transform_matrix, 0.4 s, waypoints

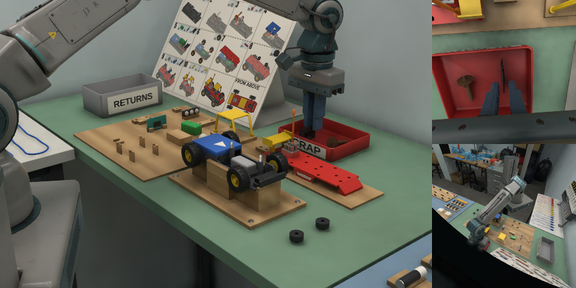R 375 -586 34, 0 1 -100, 84 54 0, 14. Base. Camera -752 -260 476, 92 -10 -39, -11 -99 -1
matrix: -0.540 0.842 0.000 0.375 0.842 0.540 0.006 -0.586 0.005 0.003 -1.000 0.034; gripper: 0.014
base: 0.000 0.000 0.000

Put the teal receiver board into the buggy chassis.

matrix: -0.540 0.842 0.000 0.379 0.842 0.540 0.006 -0.573 0.005 0.003 -1.000 0.061
